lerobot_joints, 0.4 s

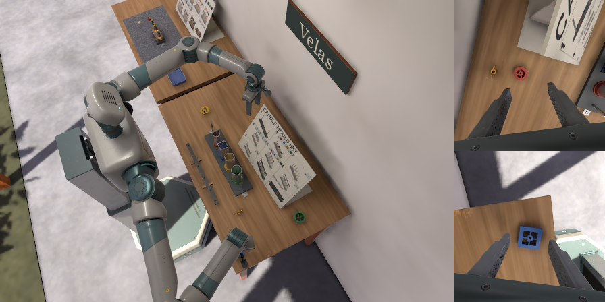R joints 103 105 -122 132 74 -78 -43, 297 -529 898, 0 0 -100, -95 30 0, 71. L joints 89 17 -90 77 90 -90 -3, 685 55 1004, -1 -1 -100, -89 -46 2, 68. Torso joints 754. Base. Camera 227 -739 2335, 15 43 -89, 89 -44 -6
{"right_j1.pos": 103.3, "right_j2.pos": 104.8, "right_j3.pos": -122.1, "right_j4.pos": 131.6, "right_j5.pos": 74.2, "right_j6.pos": -78.0, "right_j7.pos": -43.2, "right_grip.pos": 56, "left_j1.pos": 89.2, "left_j2.pos": 17.1, "left_j3.pos": -89.9, "left_j4.pos": 77.1, "left_j5.pos": 90.1, "left_j6.pos": -89.6, "left_j7.pos": -2.8, "left_grip.pos": 53, "t1.pos": 754.5, "forward.pos": 0.0, "left.pos": 0.0, "turn_left.pos": 0.0}

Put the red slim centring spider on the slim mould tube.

{"right_j1.pos": 103.3, "right_j2.pos": 104.9, "right_j3.pos": -122.0, "right_j4.pos": 131.6, "right_j5.pos": 74.4, "right_j6.pos": -78.1, "right_j7.pos": -43.2, "right_grip.pos": 56, "left_j1.pos": 84.4, "left_j2.pos": 15.4, "left_j3.pos": -93.1, "left_j4.pos": 71.1, "left_j5.pos": 86.4, "left_j6.pos": -83.4, "left_j7.pos": -5.0, "left_grip.pos": 53, "t1.pos": 753.8, "forward.pos": 0.0, "left.pos": 0.0, "turn_left.pos": 0.0}
